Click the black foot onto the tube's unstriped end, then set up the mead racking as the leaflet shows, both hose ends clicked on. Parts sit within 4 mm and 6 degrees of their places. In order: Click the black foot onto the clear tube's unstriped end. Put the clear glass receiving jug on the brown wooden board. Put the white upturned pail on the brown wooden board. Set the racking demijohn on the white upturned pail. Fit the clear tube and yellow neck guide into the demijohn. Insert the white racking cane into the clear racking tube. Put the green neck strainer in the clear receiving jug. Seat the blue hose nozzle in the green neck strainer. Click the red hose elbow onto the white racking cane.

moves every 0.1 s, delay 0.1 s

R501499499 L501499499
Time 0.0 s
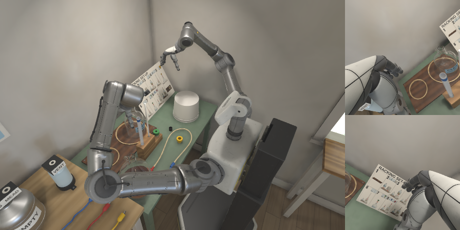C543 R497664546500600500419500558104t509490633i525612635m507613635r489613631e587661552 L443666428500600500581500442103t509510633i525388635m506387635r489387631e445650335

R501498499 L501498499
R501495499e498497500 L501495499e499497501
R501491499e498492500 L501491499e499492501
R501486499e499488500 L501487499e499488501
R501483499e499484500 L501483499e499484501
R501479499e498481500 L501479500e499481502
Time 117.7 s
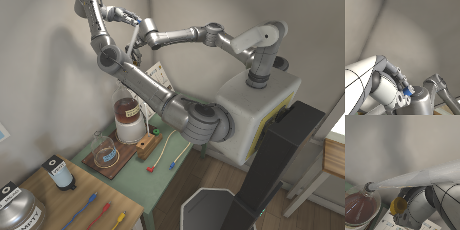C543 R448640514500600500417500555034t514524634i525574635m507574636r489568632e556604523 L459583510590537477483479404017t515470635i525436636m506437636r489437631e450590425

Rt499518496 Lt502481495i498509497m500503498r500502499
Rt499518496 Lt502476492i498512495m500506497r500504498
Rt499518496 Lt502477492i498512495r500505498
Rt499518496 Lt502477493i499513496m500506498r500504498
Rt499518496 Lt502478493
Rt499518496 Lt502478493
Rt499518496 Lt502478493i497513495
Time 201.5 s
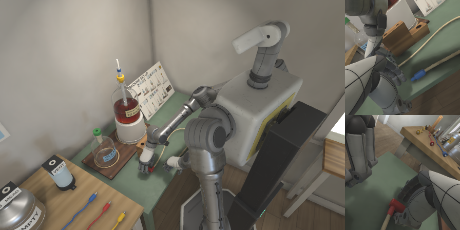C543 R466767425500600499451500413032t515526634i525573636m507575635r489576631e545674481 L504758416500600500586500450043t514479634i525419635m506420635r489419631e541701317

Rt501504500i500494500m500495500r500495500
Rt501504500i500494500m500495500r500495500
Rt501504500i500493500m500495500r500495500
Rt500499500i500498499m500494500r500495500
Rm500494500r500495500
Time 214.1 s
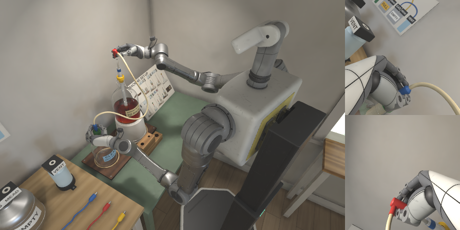C543 R430619500422500438438502578016t516533634i525565636m507566635r489577632e559668504 L398695443454505589589500546015t516467633i525436635m507435636r489408633e514713364

L501508499
L501510499
L500509500
L500511500
L500510499
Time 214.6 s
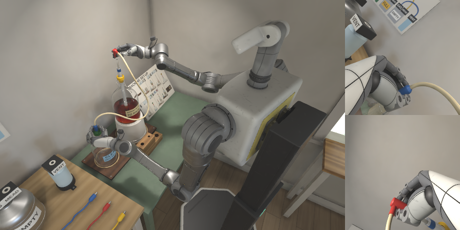C543 R430619500422500438438502578016t516533634i525565636m507566635r489577632e559668504 L398698443454505589589500546015t516467633i525436635m507435636r489408633e516713367

L501506499
Lr500496500
hold
hold
L501496498
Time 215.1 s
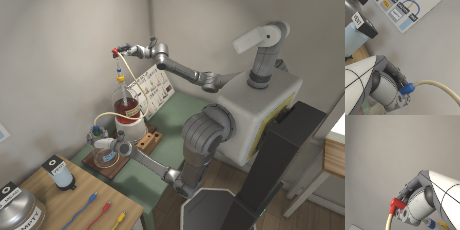C543 R430619500422500438438502578016t516533634i525565636m507566635r489577632e559668504 L398700444454504589589500546015t516467633i525436635m507435636r489405633e518713371

L501489498e485500480
L501483499
L501482500
L502487500
hold
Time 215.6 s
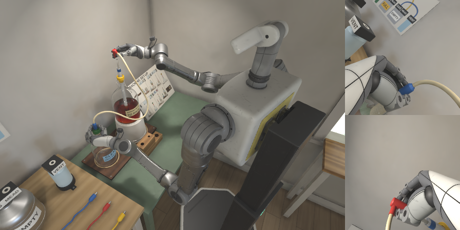C543 R429619500422500438438502578016t516533634i525565636m507566635r489577632e559668505 L398695443454505589589500546015t516467633i525436635m507435636r489404633e513713363

hold
L501499500
hold
L501500499
L502506499
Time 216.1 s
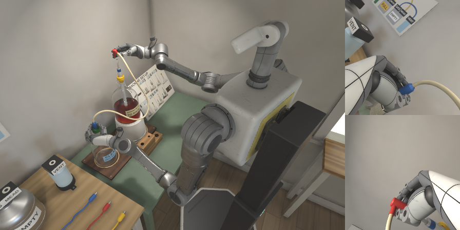C543 R430619500422500438438502578016t516533634i525565636m507566635r489577632e559668504 L398694443454505589589500546015t516467633i525436635m507435636r489404633e512712362

L501511500
L501512500
L501511500
L502506500
hold
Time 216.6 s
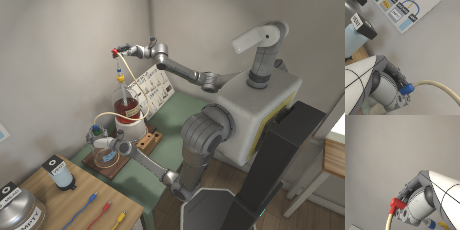C543 R430619500422500438438502578016t516533634i525565636m507566635r489577632e559668504 L398699443454505589589500546015t516467633i525436635m507435636r489404633e517713367

L501500499
hold
hold
L501499499t502491497i499506498m500504498
Lt501497499i500502499m500501499
L502499500t500501500i500499500m500499500
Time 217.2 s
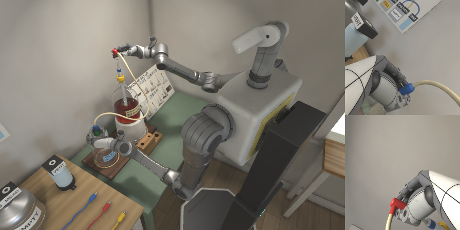C543 R430619500422500438438502578016t516533634i525565636m507566635r489577632e559668504 L398700443454505589589500546015t516467633i525436635m507435636r489404633e517713368

L503498498r500499500e496500494
L507498490t500501500i500499500m500499500r500498500e499501484
L511497480i500499500m500499500r500498500e505501477
L514497474t500502500i500497500m500497500r500496500e509500475
L514497476t499507500i500491500m500491499r500492500e510500477
